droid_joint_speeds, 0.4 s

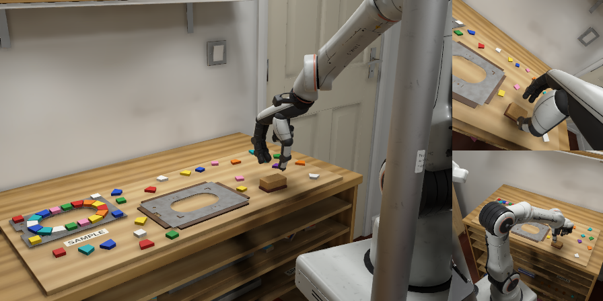R joints -1 -6 133 18 21 -38, 540 56 98, 0 -1 -100, 97 23 0, 52, tips 21 30 176, 34 103 178, 9 103 178, -14 57 94, -30 55 84. Torso joints 447. Base. Camera -536 608 550, 88 -34 -33, -36 -93 -1

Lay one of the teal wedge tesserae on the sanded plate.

[0.00, 0.00, 0.00, 0.00, 0.00, 0.00, 0.42, 0.003, -0.086, 0.004, -0.021, 0.098, -0.001, -0.003, -0.108, -0.138, 0.000, 0.000, 0.000, 0.000, 0.000, 0.000, 0.000, 0.000, 0.000, 0.000]
